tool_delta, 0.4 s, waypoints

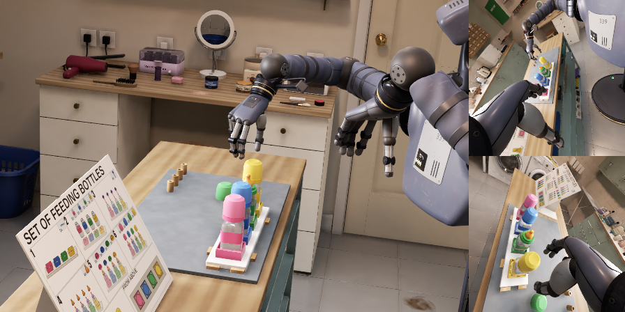R 78 601 1864, 0 100 1, -62 0 -79, 62, tips 15 8 124, 24 85 125, 6 85 126, -10 41 61, -22 40 56. L 285 442 1361, 0 100 0, 36 0 -93, 96, tips 15 12 123, 21 -106 124, 4 -106 125, -13 -107 122, -28 -104 102. Camera 784, 2 32 95, 100 -7 0

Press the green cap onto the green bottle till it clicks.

R409457577500500511499t500500500i500500500m501500500r500499504l501499503 L500499500
